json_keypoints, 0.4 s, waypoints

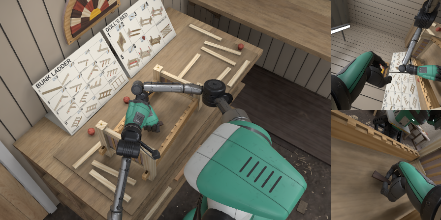R 455 -303 37, -1 0 -100, -76 65 1, 3, tips 18 34 106, 18 58 108, 6 44 64, -10 41 58, -22 41 52. L 455 -175 355, 52 -55 -65, 23 83 -51, 16, tips 15 -25 124, 15 -68 126, 6 -44 74, -10 -40 66, -22 -39 60. Base. Camera 111 422 1320, 21 -54 -82, -93 -36 0
{"right": {"points": [455.8, -303.3, 157.2, 463.4, -310.4, 37.2, 446.2, -295.6, 37.3], "thumb": [18.0, 33.7, 105.9], "index": [18.3, 58.4, 107.8], "middle": [6.3, 44.2, 64.1], "ring": [-9.7, 41.4, 57.8], "little": [-21.8, 41.3, 52.2]}, "left": {"points": [392.7, -108.9, 433.2, 459.0, -160.5, 345.7, 450.7, -189.9, 364.0], "thumb": [14.7, -25.4, 124.1], "index": [15.2, -68.4, 125.7], "middle": [6.2, -43.6, 74.2], "ring": [-9.9, -40.0, 65.9], "little": [-21.6, -39.0, 59.6]}, "base": [0.0, 0.0, 0.000]}

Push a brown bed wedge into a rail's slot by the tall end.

{"right": {"points": [466.1, -292.4, 219.6, 467.8, -297.0, 99.3, 459.8, -278.7, 100.1], "thumb": [18.1, 36.1, 104.8], "index": [19.0, 55.2, 106.3], "middle": [6.3, 44.4, 64.1], "ring": [-9.8, 40.9, 58.4], "little": [-21.2, 40.6, 52.7]}, "left": {"points": [387.0, -108.8, 432.7, 438.4, -171.0, 342.2, 439.8, -195.8, 366.8], "thumb": [14.5, -25.7, 124.1], "index": [15.0, -68.0, 125.7], "middle": [6.3, -43.7, 74.6], "ring": [-10.0, -40.7, 65.4], "little": [-21.4, -39.0, 59.7]}, "base": [0.0, 0.1, 0.000]}
